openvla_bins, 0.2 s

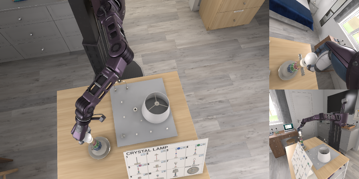R -226 222 918, 4 42 91, -47 81 -36, 24, tips 12 14 104, 12 65 105, 5 36 56, -9 34 51, -18 33 46. Base. Camera 1248, -3 -42 -91

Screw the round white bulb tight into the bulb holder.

128 128 128 131 155 187 30 128 126 128 128 130 128 128 128 127 128 128 127 128 128 128 128 128 128
